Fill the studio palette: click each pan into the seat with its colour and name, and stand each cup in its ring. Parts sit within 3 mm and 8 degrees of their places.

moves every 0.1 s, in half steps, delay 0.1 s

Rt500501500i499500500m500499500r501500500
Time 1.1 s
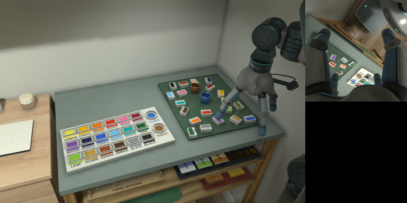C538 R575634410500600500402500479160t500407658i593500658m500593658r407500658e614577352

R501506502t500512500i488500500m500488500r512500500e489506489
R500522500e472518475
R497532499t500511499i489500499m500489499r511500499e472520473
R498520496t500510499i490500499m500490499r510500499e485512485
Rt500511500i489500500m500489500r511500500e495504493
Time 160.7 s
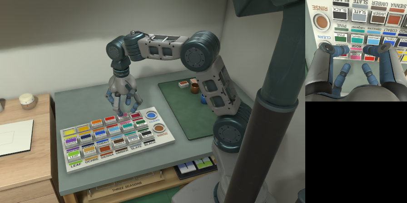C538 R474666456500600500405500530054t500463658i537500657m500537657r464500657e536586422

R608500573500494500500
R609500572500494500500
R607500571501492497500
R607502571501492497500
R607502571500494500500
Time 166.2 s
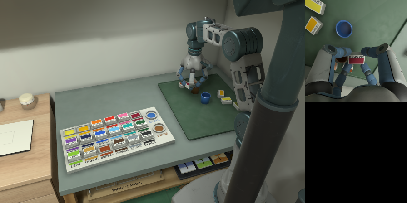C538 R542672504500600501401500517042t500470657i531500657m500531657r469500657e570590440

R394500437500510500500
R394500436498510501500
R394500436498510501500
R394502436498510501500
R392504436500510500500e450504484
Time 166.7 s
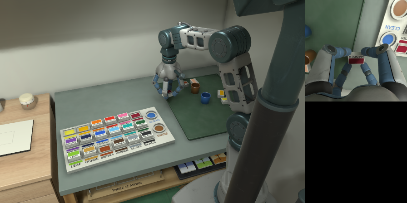C538 R514672487500600500404500526042t500470657i531500657m500531657r469500657e558586432

R394508436500510500500
R396512437498510501500
R406514444499510503500
R423516454501510502500
R450514468500508500500
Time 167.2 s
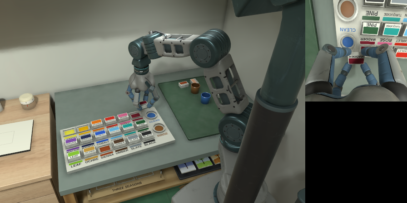C538 R487675470500600500407500536042t500470657i531500657m500531657r469500657e543588428

R469512482500504500500
R486506493
hold
hold
hold
hold
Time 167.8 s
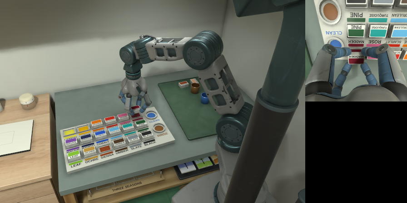C538 R481677467500600500408500538042t500470657i531500657m500531657r469500657e537589427

hold
R501512502498502501500
R501526502498504501500
R501528502500504500500
R500522500
R500514500
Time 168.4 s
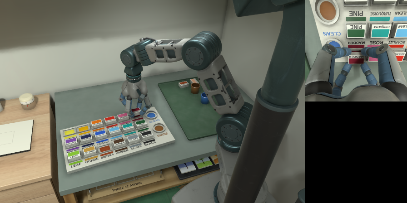C538 R481681467500600500408500540042t500470657i531500657m500531657r469500657e537590429

R501510502t500508497i488500495m499487495r514500495
Rt500503499i496500499m500496499r505500499
Rt500499500i501500500m500501500r499500500
Rt500497500i503500500m500503500r497500500
Rt500495500i505500500m500505500r495500500
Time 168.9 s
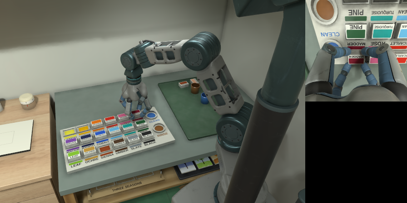C538 R481683467500600500408500540044t500469657i532500657m500532657r468500658e536590429

R500502500
Rr498500500
Rt500498500i501500500m500501500
R500496500
R500484500r499500500
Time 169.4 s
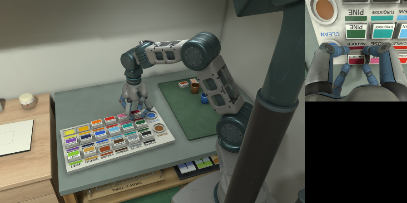C538 R481683467500600500408500540054t500464657i537500657m500537657r463500658e536590429

R500472500t500506500i495500500m500495500r506500500
R500474500500498500500t500512500i489500500m500489500r512500500
R500486500t500512500i489500500m500489500r512500500
R500496500t500512500i489500500m500489500r512500500
Rt500502499i498500499m500497499r503500499
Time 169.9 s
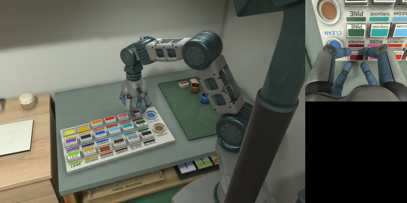C538 R481678467500600500408500539037t500473657i529500657m500529657r472500658e537589428

R500508500t500506498i492500497m500491497r509500496
R500520500t500501500i499500500m500499500r502500499
R500530500t500505499i493500498m500493498r508500498
R500534500t500507497i489500495m500490495r511500495
R500538500t500510496i485500493m500486493r515500493
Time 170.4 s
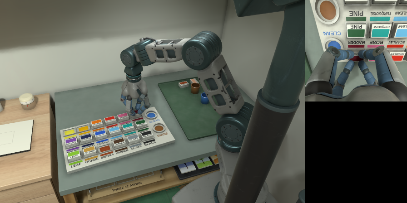C538 R481680467500600500408500540021t500480656i521500656m500521656r481500656e536590428

Rt500508497
R491514504i495500497m500494497r506500497
R489496505t500503500i497500499m500495498
R493482503
R498474501r504500498
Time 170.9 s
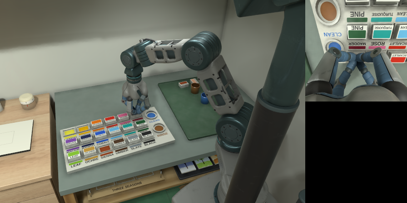C538 R481681467501600500408501540006t500487652i511500651m500512651r491500651e536590428

R500474500t500496501i504500501m500502500r497500500
R500484500t500485504i516500504m500515504r484500504
R500492500t500478505i524500506m500523506r475500506
Rt500481503i522500505m500521505r477500505
hold
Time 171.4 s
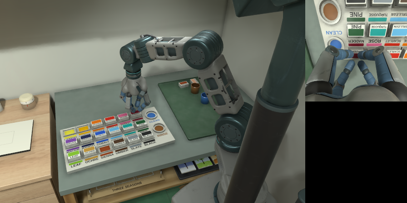C538 R481676467500600500408500539030t500474656i523500655m500523655r478500655e537588428

hold
R500480500
R503462501500502500500
R515458505500508500500
R531466513500516500500
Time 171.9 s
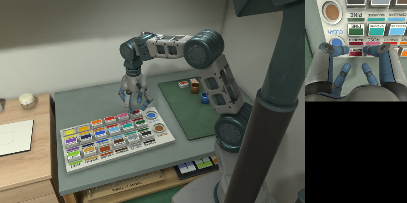C538 R481672467500600500408500540054t500463657i536500658m500536658r464500657e538587427

R560474525500532500500
R588484535500544500500e562490503
R608492542500550500500
R617498547500552500500
R617500549500552500500
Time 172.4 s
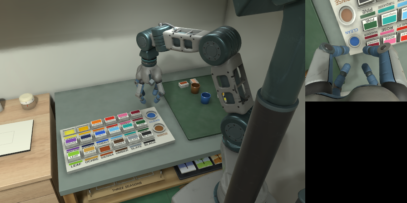C538 R499666474500600500425500566054t500463657i536500658m500536658r464500657e551584427

R619502548500552500500
R621502548498552501500
R618504547500550500500
R618510547499550498500
R619514548499552498500
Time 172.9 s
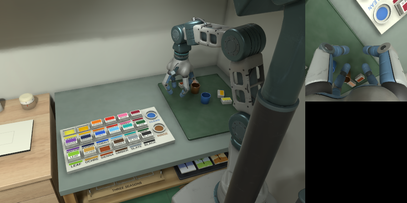C538 R531667488499600500464500593054t500463657i536500658m500536658r464500657e567582427

R619518548500552500500
R619522548500550500500
R618524547502550499500e546518529
R617524547502552499500
R604524542500552500500
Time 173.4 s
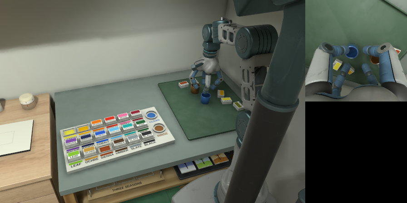C538 R563672501499600500511500599054t500463657i536500658m500536658r464500657e579585434

R583522535500548500500
R557520524501536497500
R536514513501524497500
R516508507
hold
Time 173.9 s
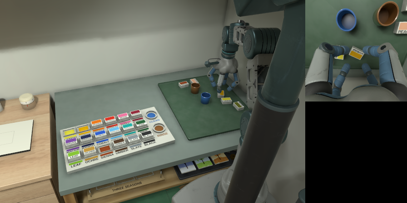C538 R583677509500600500547501588054t500463657i536500658m500536658r464500657e586590440

R500500500502500499500
hold
R499498498500500500500
hold
R500502500
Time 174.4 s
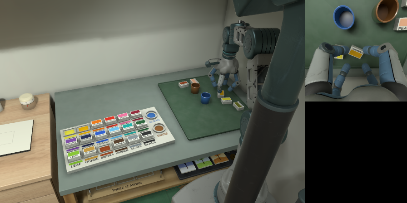C538 R583677509500600500548500587054t500463657i536500658m500536658r464500657e586590440

R498516501
R498530501
R498534501
R500530500
R500522500
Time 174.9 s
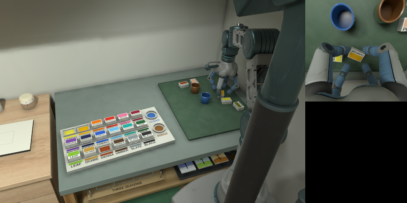C538 R583683509500600500548500587054t500463657i536500658m500536658r464500657e586591442

R500516500
R500510500
R500504500500502500500t500497500i503500500m500503500r497500500
R500500500500512500500
R500500500500524500500m500503500
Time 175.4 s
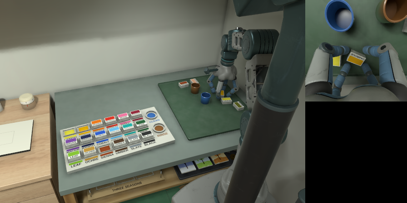C538 R583686509500600500549500587055t500463657i537500658m500537658r463500657e586592443

R500500500500530500500
R500500500500532500500
R500500500500530500500
R500500500500530500500i499500500m500499500r501500500
R499500498500530500500t500504499i493500498m500493498r507500498
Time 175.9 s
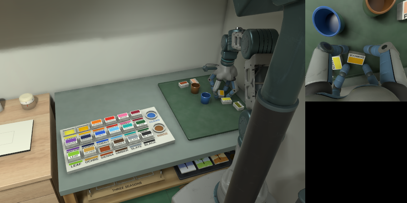C538 R583686509500600500570500572060t500460657i539500658m500539658r461500658e585591443

R499500498500528500500t500500501i499500500m500499500r501500500
R500500500500518500500t500504499i492500498m500492498r507500498
Rt500500501i502500501m500502501r498500501
hold
Rt500504501i497500501m500497501r502500501
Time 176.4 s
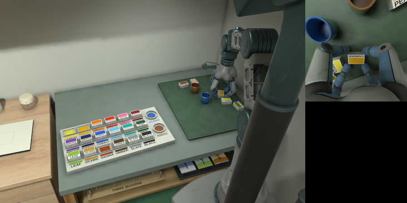C538 R583687509500600500582500557052t500463657i534500657m500534657r466500656e584591443

Rt500505500
Rt500506500r505500500
Rt500506500i498500500m500498500r505500500
Rt500503499i496500499m500496499r503500499
Rt500507497i488500496m500488496r510500496
